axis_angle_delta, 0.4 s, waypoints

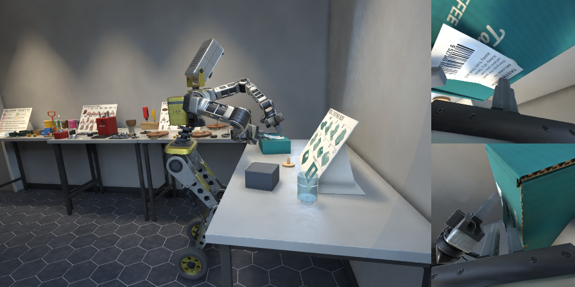R 444 -14 96, 84 52 -15, -18 -1 -98, 14. L 541 -6 91, 43 -24 -87, 80 55 24, 0. Base. Camera 294 -1537 418, -10 97 -23, 99 9 -6

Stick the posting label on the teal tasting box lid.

right position: -3.0 -0.1 0.3; rotation: -0.53 0.85 0.03 0.1; gripper: 2.0
left position: -0.1 0.0 -0.2; rotation: 0.66 0.75 0.00 0.3
base: 0.0 0.0 0.0
